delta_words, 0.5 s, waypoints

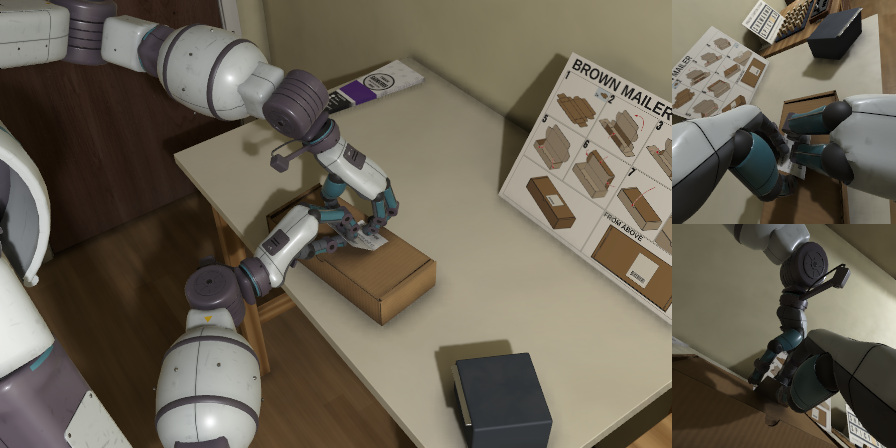R -50 864 918, 69 55 48, 45 -84 30, 0, tips 20 48 153, 29 68 155, 5 69 153. L -26 876 965, -12 98 13, -96 -14 23, 39, tips 21 -27 153, 30 -85 154, 6 -89 154. Base. Camera 1762, -5 67 74, 100 7 0

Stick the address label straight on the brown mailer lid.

R right 1 up 2 away 1 ccw 1 open 8t501495499i500503500m500503500 L left 3 down 11 away 1 tipleft 1 open 7t500499500i502485502m500500500 B501500500
